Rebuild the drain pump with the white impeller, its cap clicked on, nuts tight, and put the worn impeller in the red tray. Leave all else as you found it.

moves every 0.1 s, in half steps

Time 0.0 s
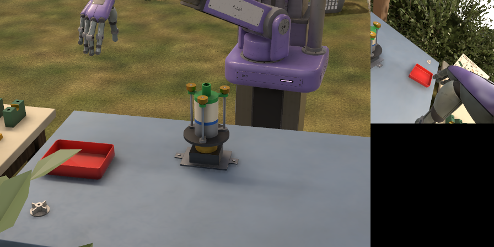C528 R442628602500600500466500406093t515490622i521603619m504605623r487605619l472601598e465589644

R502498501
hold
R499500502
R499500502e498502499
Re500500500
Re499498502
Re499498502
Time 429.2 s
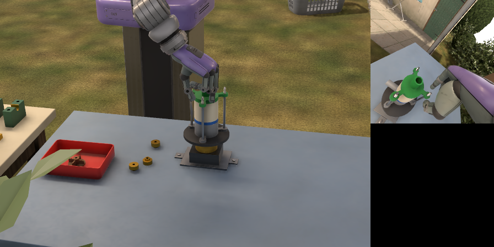C528 R504640544499600500599501487014t515524622i515571623m507536587r492531578l481532571e473590569

R498498501501380498500t500502500i500495499
R499498502502380501500t500505500i501492499
R500498500502388501500
R500496500502424501500t500505500i500499500
R499496502502462501500t500504500
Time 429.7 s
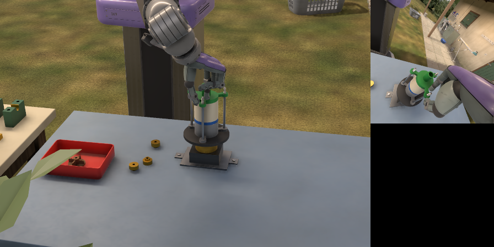C528 R505640544500600499569501572006t515529622i516564622m507536587r492531578l481532571e483590546

R497496503502490501500i500501500
R499498504502502501500i500499500
R499498502502510501500i500499500
R499498502500522500500
R498498501500558500500i500499500
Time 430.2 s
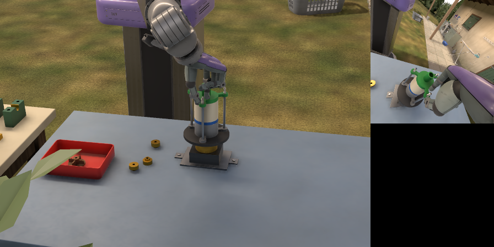C528 R505640544500600500569500572004t515532622i515564622m507536587r492531578l481532571e483590546

R497498503500594500500t500505499i500498500m500500499l501500500
R499496504500612500500t500501500i500501500m499500500
R499496504498618499500t500501500i500499500
R499496504498618499500t500498501
R499498504498618499500i500499500
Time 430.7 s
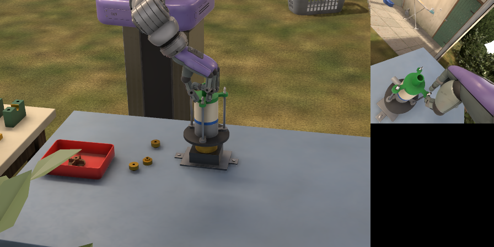C528 R504640544499600501599501484001t515534622i516563622m506536587r492531578l482532570e473590569

R499498502498618499500t500499500
R499498502498618501500
R499496504498620501500
R499496504496610501500
R499496502496572501500
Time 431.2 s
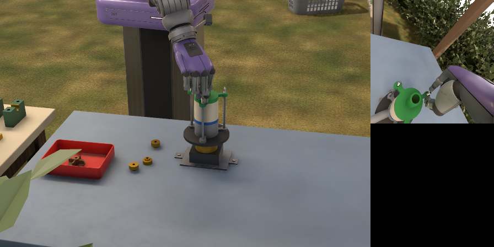C528 R504640544500600502538502407002t515533622i516563622m506536587r492531578l482532570e484590592

R500496500496530501500
hold
hold
hold
R499498502500494500500t500496500i500503500
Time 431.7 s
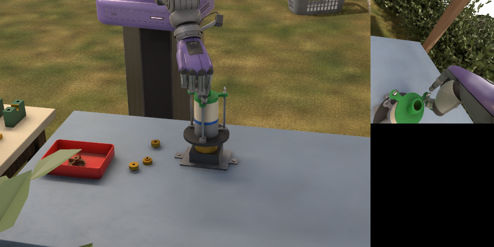C528 R504640544500600500525500403002t515533622i516563622m506536587r492531578l482532570e487590594

R499498502500482500500t500493500i499507501
R498498501502444501500t500492500i499508501
R497500503502408501500
R498498501501386498500i500502500
R498498499499382498500
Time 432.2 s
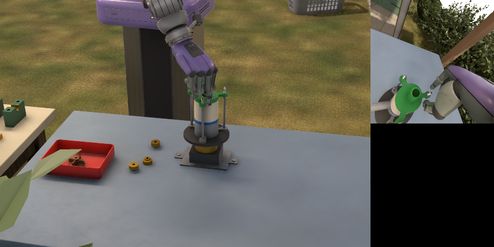C528 R504640544499600501573501432014t515524622i515570623m506536587r492531578l482532570e477590585

R498496499501382498500
R499496502501380498500
R499496502502380499500
R498498501502382499500t500502500i500499500
R498498499502382499500t500505500i500496500
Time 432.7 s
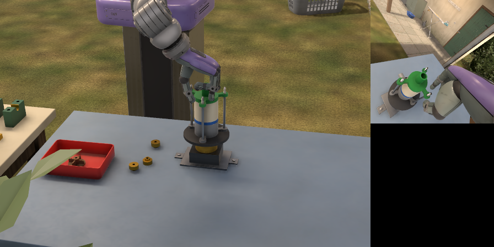C528 R504640544499600499596501529014t515524622i515570623m506536587r492531578l482532570e475590558

R499498502502388501500t500505500i500496500
R499496502502424501500t500505500i500495499
R499496502502464501500t500504500i500496499
Rt500502500
R499498504502502501500t501507498i501493499m501499497r500499497l501500498
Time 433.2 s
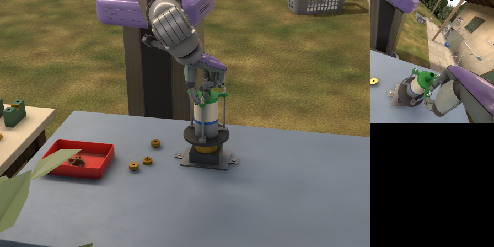C528 R504640544500600500566500575004t515531622i516563622m506536587r492531578l482532570e484590545

R499498502500510500500t500501500i499504501m501500500r499500500l500500501
R499498502500522500500i500503501
R498498501500558500500t500500501i500503501r500501501
R497498503500594500500t500509498i501492499m500500499r500500498l501500499
R499496504500614500500t500499500i500499500m499500500r501500500l501501500
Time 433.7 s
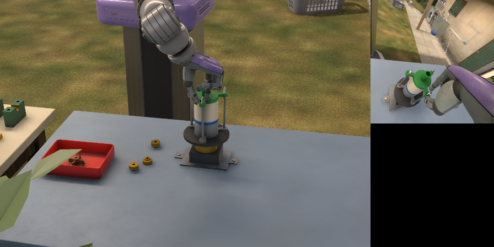C528 R504640543499600500590500545000t515535622i516563622m507536586r491531578l481532571e477590553

R499496504500618500500i499500500r500500501
R499498504498618499500t500495501m500500501r500500501
R499498504498618499500i500501500
R499498504498618499500
R499496504498618501500
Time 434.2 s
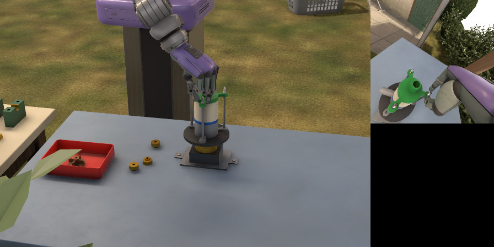C528 R504641544500600502584501446002t515533622i516563622m506536587r492531579l482533570e475590580

R499496504498618501500
R499496502496610501500t500495500i499504500
R500496500496566501500t500492500i499508501
R500496500496512501500
R498498501498452501500
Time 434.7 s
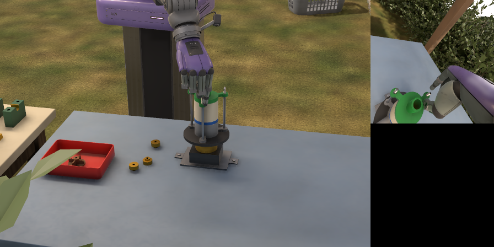C528 R504640544500600501531500405012t515526622i515569623m507536587r492531579l482533570e485590593

R497500503500408500500
R498498501500386500500
R500498500501380498500
R500496500501380498500
R500496500501380498500
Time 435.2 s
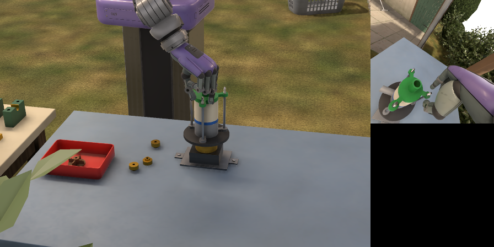C528 R504640544499600500590501457014t515525622i515571623m507536587r492531579l482533570e474590575

R498496501501380498500
R498498501502380499500t500502500i501495499
R499498502502380499500t500505500i501492499
R499498502502388501500i501494499
R498496501502424501500t500504500i500499500
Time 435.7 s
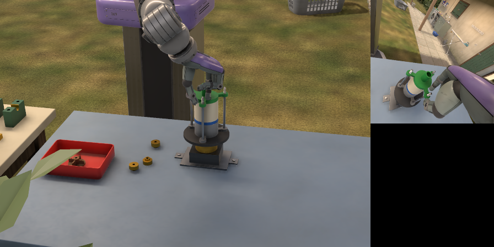C528 R504640544500600499583501556008t515528622i516565622m507536587r492531579l482533570e481590549

R499496502502462501500t500504500
hold
R499498502502502501500
R499498502500510500500i500499500
R499498502500522500500
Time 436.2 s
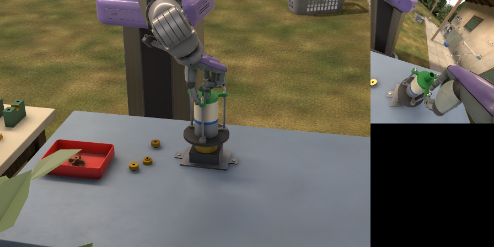C528 R504640544500600500568500573004t515532622i516565623m507536587r492531579l482533570e483590546

R497498503500552500500
R497498503500584500500i500498500
R499496504500600500500t500503499i500499500r500500499
R499496504498606499500t501510497i501492499m500499497r500499496l501499498
R499498502498606499500t499500500i500499500m499500500r500500499l501500500
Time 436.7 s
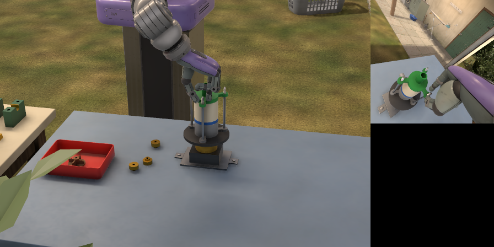C528 R504640544499600501599501513000t516535621i516562622m507536586r492531578l482532570e474590561

R499498504498604499500i500501500m500500501l500500501
R499498504498604499500t499495502
R499496504498598499500t500497501
R499496502498564499500t500495500i499504500
R499496502496526499500t500492500i499507501
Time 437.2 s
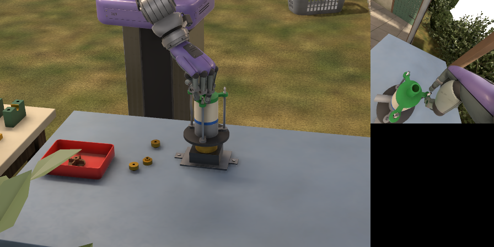C528 R504640544500600501577501437003t515532622i516563622m507536587r492531578l481532571e476590583

Rt500492500i499508501
hold
hold
hold
hold
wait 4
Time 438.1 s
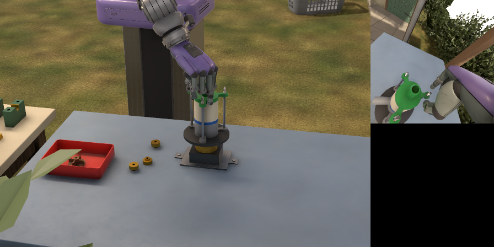C528 R504640544500600500576500435015t515524622i515571623m507536587r492531578l481532571e476590584

R499478502t500499500i500501500
R498458501t500497500i500503500
R491456495
R483468487
R467496477502500501500
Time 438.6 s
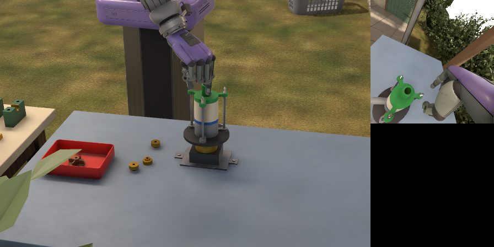C528 R502633542500600500576500435018t515522622i515574623m507536587r492531578l481532571e475584583

R452522470
R436548468
R428562476
R423570485498504499500
R424574496498510501500
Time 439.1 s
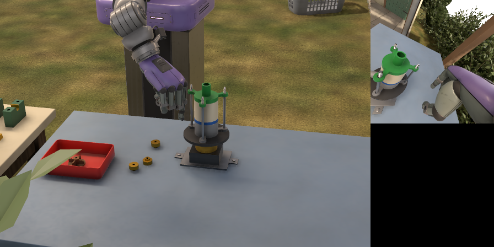C528 R487645536500600501575500434019t515521622i515574623m507536587r492531578l481532571e462594576

R426574507499526502500
R427574516500540500500
R430574522500548500500
R433576527499548502500
R440572531499546502500
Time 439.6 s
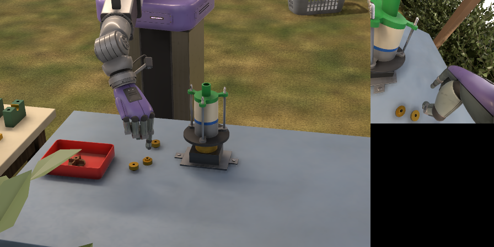C528 R467668540500600501547500412019t515521622i515574623m507536587r492531578l481532571e452611586

R450566532499542502500
R466554526499534502500
R479540517499524502500
R490520508
R497506503500504500500
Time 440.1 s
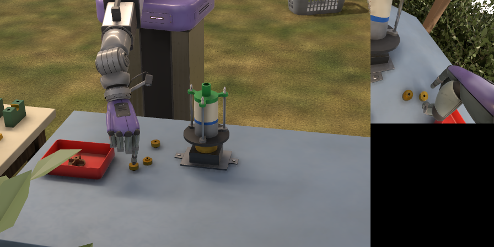C528 R461679544500600501526500404019t515521622i515574623m507536587r492531578l481532571e450621594

hold
hold
hold
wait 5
R498510501
R498522501498500501500
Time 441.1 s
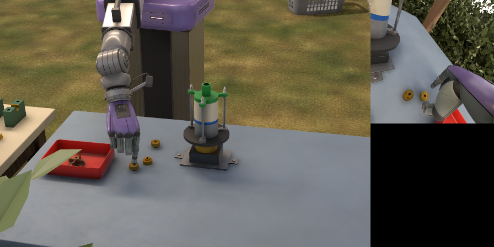C528 R461680544500600500526500403019t515521622i515574623m507536587r492531578l481532571e451622594

R499528502
R499524502
R499518502
R498512501
R499506502
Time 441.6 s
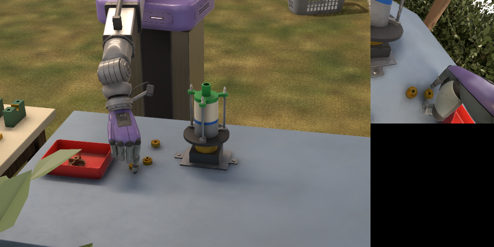C528 R461685544500600500526500403019t515521622i515574623m507536587r492531578l481532571e451627594

hold
Rt500502500i500492499
Rt501506500i501489499
Ri501491499
Rt500505500i500497500
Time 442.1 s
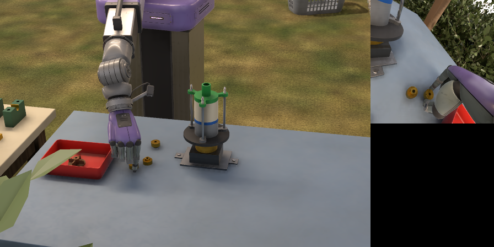C528 R461686544499600500526500403009t515526622i516564622m507536587r492531578l481532571e451628594

Rt500504500
Rt500504500
Rt500505500i501497500
Rt500501500i500499500
Rt501510497i502489498m500500498r500499498l501500499
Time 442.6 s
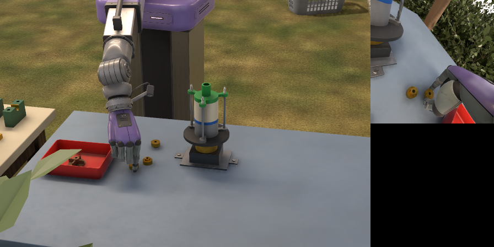C528 R461685544500600500526500403007t515529622i516565623m507536587r492531578l481532571e451628594

Rt502520492i503479494m500498496r500499496l502499496
Rt503527489i505473491m500498496
Rt503526489m500498496r500499496l502499496
Rt503527488i505473490m500498496r500499496l502499496
Rm500498496r500499496
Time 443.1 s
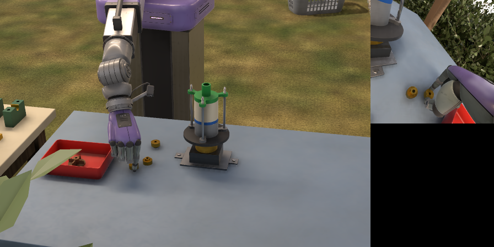C528 R461686544499600500526500403002t515531622i516563622m507533581r492530573l483530564e451628594

Rm500499496r500499496l501499496
Rm500499496r500499496l501500496
R498490501m500499496r500499496
R498472501m500499496r500499496l500500498
R501450504500498500500m500499496r500499496l500500498
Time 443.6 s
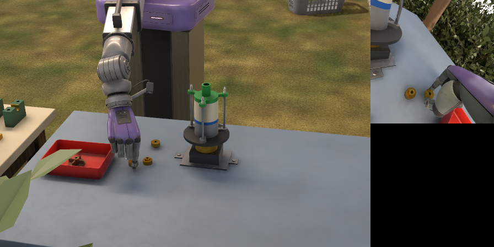C528 R461682544499600500526500404001t515531622i516563622m507532575r492528568l483530559e451626594

R507428506500494500500
R514410508500492500500t504527488m500500497r500500497l500501499
R522398512500490500500
R530398519500490500500
R539402523501490498500m500501498r499501498l501501500
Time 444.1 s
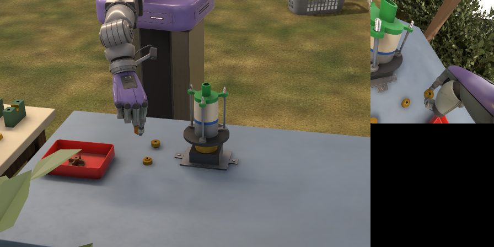C528 R467659547499600500533500406001t515531622i516563622m507532572r492528565l483531557e453607596

R547408525501490498500
R554412529500488500500
R561416533500490500500
R569424535501490498500
R573434538501490498500
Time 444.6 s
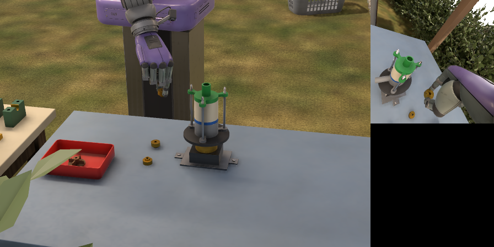C528 R483638554499600500542500409002t515531622i516563622m507532570r492529565l483531557e464589603

R574444539500490500500
R567460535500490500500
R558482530501492498500
R538504521
R520518512501498498500
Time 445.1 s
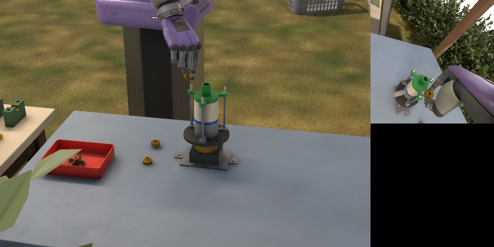C528 R497633562499600500547500412002t515531622i516563622m507533570r492529565l483531557e475583609

R505518505
hold
hold
Rt505527488m500500499r500500498
hold
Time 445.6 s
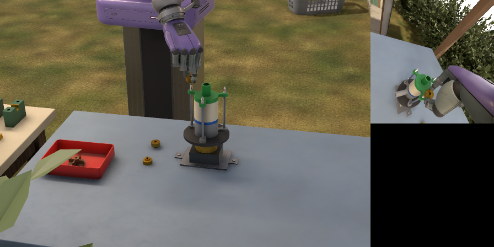C528 R498635562500600500548500412002t515531622i516563622m507533570r492529565l483531557e476585609

hold
R498500501498500499500
R498502501
R498504501
hold
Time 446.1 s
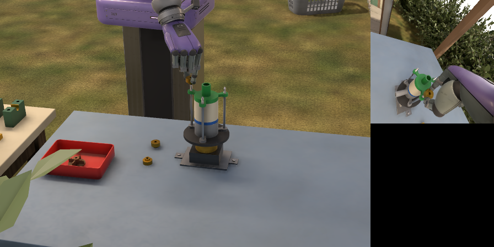C528 R498635562500600499548499412002t516531622i516563622m507533570r492529564l483531557e475586610

R499502502
R499502502
R499502502
R498502501
R498502501
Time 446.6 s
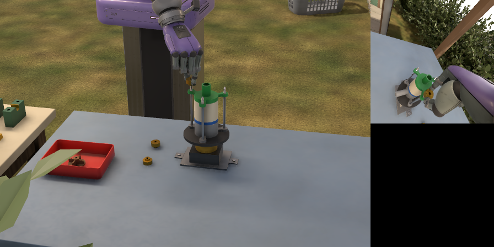C528 R498636562500600499548499412002t516531622i516563622m507533570r492529564l483531557e476587610

hold
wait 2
R500500500
hold
hold
R498498499
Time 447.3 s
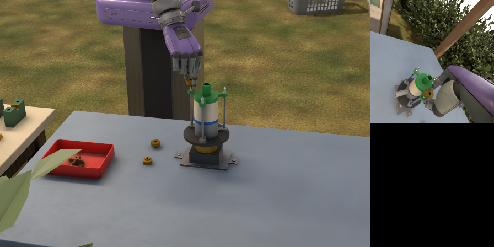C528 R498637562500600499548499412002t516531622i516563622m507533570r492529564l483531557e476587609

hold
R498500501
R499502502
hold
hold
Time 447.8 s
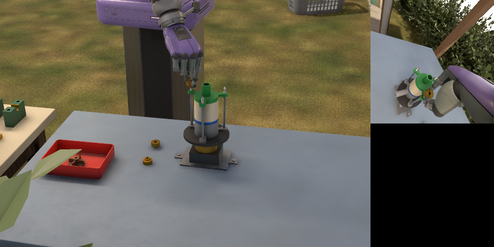C528 R498637561500600499548499412002t516531622i516563622m507533570r492529564l483531557e476588609

hold
R498498501
R498500501
R498502501
R498504501
R498504501
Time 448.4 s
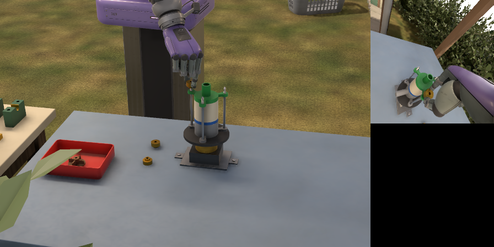C528 R498638561500600499548499412002t516531622i516563622m507533570r492529564l483531557e476588609

R499502502
R499502502
R499504502
hold
R498500501
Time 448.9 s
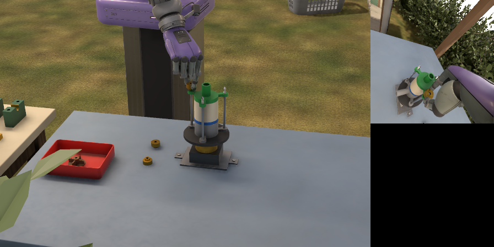C528 R498639561500600499548499412002t516531622i516563622m507533570r492529564l483531557e476589609

hold
hold
R498498501499506498500t502525489i504475491
R498498501499518498500t502524490i504476492
R499500502500534500500
R501500502500552500500t502523491i499477492
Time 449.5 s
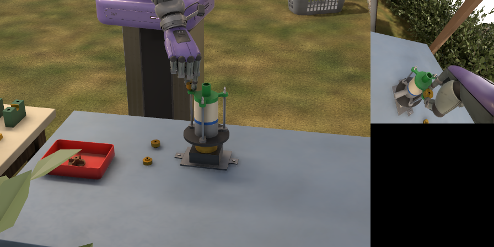C528 R498639562500600499532499405002t514531622i520563623m507533570r492529564l483531557e478589611

R501500504500576500500
R499500504500596500500
R499500502499604502500t508521492
R499500502499608502500t510521492
R499500502499608502500t511521492
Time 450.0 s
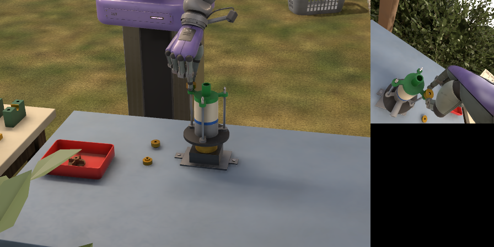C528 R498639562500600499459499409000t511532621i522562623m507532570r492529564l483531557e495589612

R501500502499610502500
R502500501501608502500t511521491
R502500501502608501500
R502500501502610501500t512522491
R502500499502602501500t509517494i497482494r500500499
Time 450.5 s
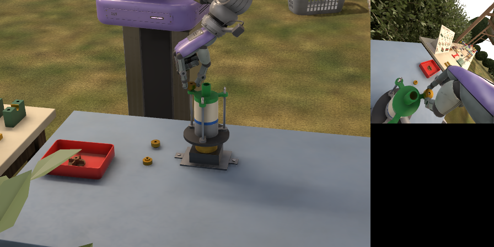C528 R498639563499600500401499490001t515531622i522562623m507532570r492529564l483531557e513589594

R501498496502562501500t502506499i498494499l500499500
R499498498501510498500t498500500i501500500r499500500l499500500
R496500499501450498500t498499500i503499500r499500500l500501500
R496500499500408500500i502500500r500500501l501501500
R498498501500386500500t499500499i501500500r501500500l501500500
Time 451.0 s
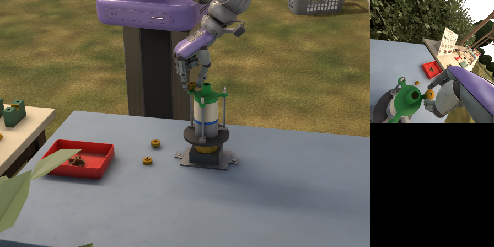C528 R498639562500600500406500465005t514528622i521564623m507532570r492529565l483532556e512589595

R499498504500382500500t499498499i501503500
R499498504498380499500t500494499i499506500m500500505r500500503l500499504
R499498504498382499500t501495500i496506500m500501511r499501507l500499507
R497498503499380498500t502497500m500502511r499501505l500500506
R498496501499380498500t501503501i494503500m499504512r499502510l499502511
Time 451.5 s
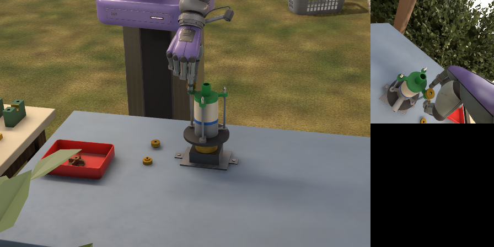C528 R498640562499600501483501401014t514524621i518571623m507534580r492530571l483531562e493589613

R498496501499382498500t501506501i496498500
R498496501497388497500i498494499
R496496499497424497500t501506500m500501502
R498496499499464498500t500504500i500495500
R499498502t500505498r500500499l501500500
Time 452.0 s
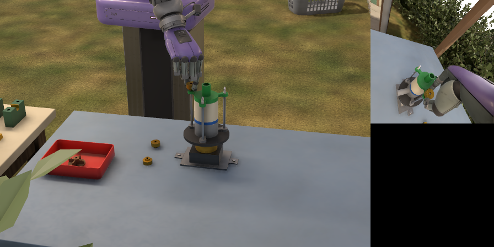C528 R498639562499600500547500412007t515529623i515567623m506537587r491531578l481532570e476589610

R499498502501502498500t501513495i502489498m500498496r500499497l501499498
R498498501501510498500t502520492i503481495r500499496l502499496
R498498501500522500500t502520492i503480495m500498496r500499496
R499498502500558500500t503520492i503480494m501498496r500499496l502500496
R499498504500594500500m501498496r500499496l501499496
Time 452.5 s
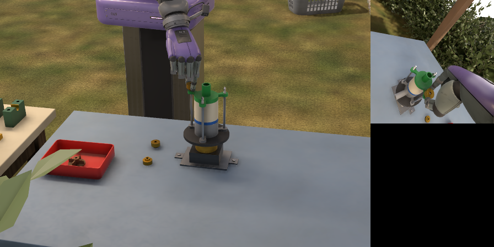C528 R498639562500600500521500402003t514531621i516565623m507534581r492530574l483531565e480589612

R499498502500612500500m500499496r500499496l501499496
R499498502499618502500m500499496r500499496l501499496
R500498500499620502500m500499496r500499496l501500496
R500498500499620502500m500499496r500499496
R498498499499620502500i503480495m500499496r500499496l500500498
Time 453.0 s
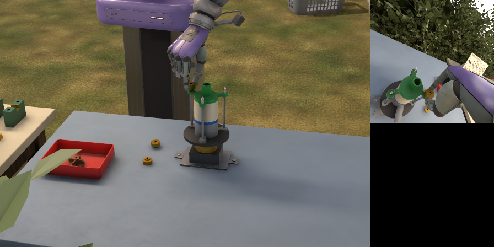C528 R498639562501600500426501433003t514531621i516565622m507532575r492528568l484530559e502589608

R498498499501620502500m500499496r500500496l500500498
R498498499501618502500
R498498499501610502500t505521492m500500497r500500497l500501499
R498498499504572501500
R498498501504530501500
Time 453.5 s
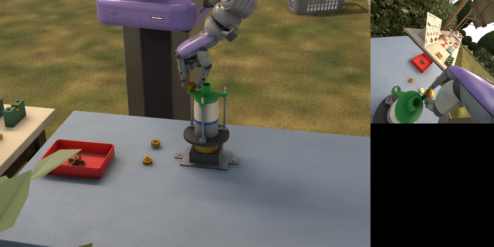C528 R498639562500600500400500509002t515531622i517564623m507532571r492528565l483531556e515589587

hold
Rm500501499r500501498
Rt503515495i500488497
R496498501500498500500t501508498i500494499r500500499
R496498501500492500500t499500500i501500500m500499501r500499501
